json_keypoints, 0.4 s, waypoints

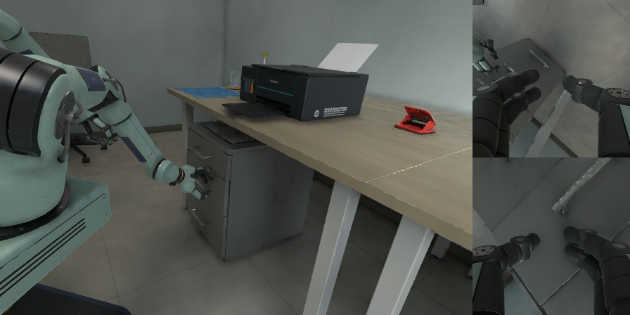R 796 -259 92, 73 -42 -54, 67 27 69, 35, tips 0 -28 176, 15 27 178, -15 32 180. L 744 187 256, 16 -52 -84, 14 85 -50, 32, tips 0 28 177, 15 -26 178, -15 -27 178. Camera -209 -575 673, 91 18 -38, 22 -97 7
{"right": {"points": [709.1, -208.0, 156.4, 778.0, -266.2, 72.7, 814.6, -251.2, 110.3], "thumb": [0.0, -28.0, 176.4], "index": [15.2, 26.5, 178.0], "middle": [-15.2, 31.6, 179.6]}, "left": {"points": [724.0, 249.1, 356.3, 747.4, 209.3, 242.5, 740.1, 164.6, 268.7], "thumb": [0.0, 28.3, 176.6], "index": [15.2, -26.2, 177.9], "middle": [-15.2, -26.8, 178.2]}}

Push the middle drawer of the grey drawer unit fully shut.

{"right": {"points": [721.4, -219.0, 154.6, 791.6, -277.3, 72.3, 826.9, -262.4, 109.0], "thumb": [0.0, -28.1, 176.1], "index": [15.2, 26.6, 177.9], "middle": [-15.2, 27.6, 178.5]}, "left": {"points": [723.2, 250.9, 356.5, 746.6, 211.3, 242.6, 739.3, 166.2, 269.0], "thumb": [0.0, 28.3, 176.7], "index": [15.2, -25.8, 177.9], "middle": [-15.2, -27.3, 178.1]}}
